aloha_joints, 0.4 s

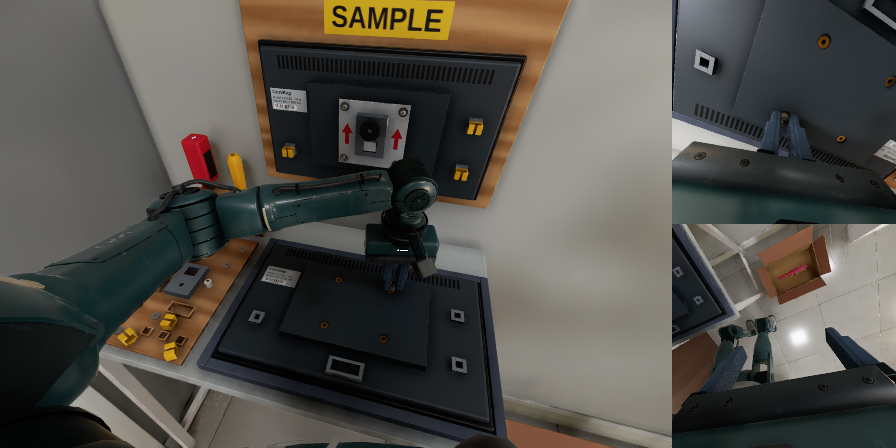R joints 107 79 -74 126 -67 114 -127, 305 -325 317, 0 0 -100, 0 -100 0, 110. L joints 65 24 -72 89 67 -96 82, 481 89 71, 0 0 -100, -37 93 0, 12. Torso joints 395. Base. Head 24 41. Camera 106 34 530, 69 31 -66, 41 -91 0
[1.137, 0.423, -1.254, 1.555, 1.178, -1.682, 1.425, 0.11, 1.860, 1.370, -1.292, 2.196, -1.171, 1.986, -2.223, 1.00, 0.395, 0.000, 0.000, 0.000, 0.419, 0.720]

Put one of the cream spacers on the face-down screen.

[1.166, 0.424, -1.230, 1.575, 1.205, -1.726, 1.437, 0.07, 1.860, 1.370, -1.291, 2.196, -1.171, 1.987, -2.223, 1.00, 0.395, 0.000, 0.000, 0.000, 0.419, 0.720]
